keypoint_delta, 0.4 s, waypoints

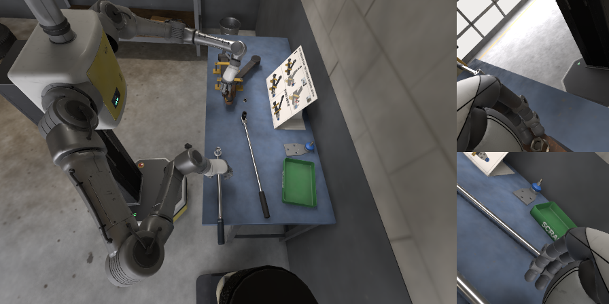R 11 879 390, 0 100 0, 97 0 25, 43, tips 14 21 134, 25 81 135, 7 80 136, -11 81 131. L 48 930 964, 0 100 0, 42 0 91, 22, tips 15 -31 134, 26 -70 135, 7 -70 135, -11 -44 71. Base. Camera 1025, 6 87 50, 100 -7 0

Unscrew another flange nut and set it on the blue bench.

R500500500495500499504500501t500499500m500501500r500500500 L500500500496500494503500508t500497501i500505500m500505500r500500500 B500500500
